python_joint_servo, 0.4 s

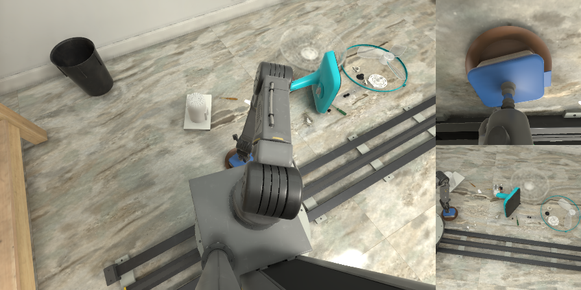R joints 25 86 5 108 19 -16 -65, 328 -87 53, 0 0 -100, 38 -93 0, 0. Torso joints 23. Base. Camera -2 136 1056, 40 -11 -91, -27 -96 0
arm.servo_j([0.429, 1.508, 0.086, 1.892, 0.330, -0.271, -1.130])
arm.gripper.move(0.000)
torso.move(0.023)
base.move(0.000, 0.000, 0.000)

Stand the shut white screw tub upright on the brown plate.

arm.servo_j([0.429, 1.513, 0.086, 1.886, 0.330, -0.270, -1.130])
arm.gripper.move(0.040)
